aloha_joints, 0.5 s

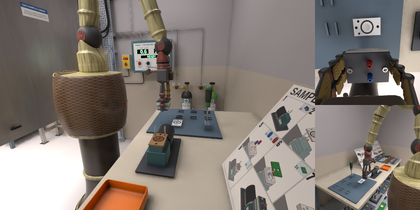R joints 19 8 50 102 0 20 -6, 430 -141 114, -1 0 -100, -22 -98 0, 77. Torso joints 412. Camera 426 -908 336, -4 96 -28, 100 3 -3
[0.339, 0.140, 0.871, 1.786, -0.009, 0.350, -0.111, 0.59, 0.412]

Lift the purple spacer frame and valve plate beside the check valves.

[0.107, 0.203, 0.923, 1.774, -0.008, 0.240, 0.113, 0.54, 0.412]
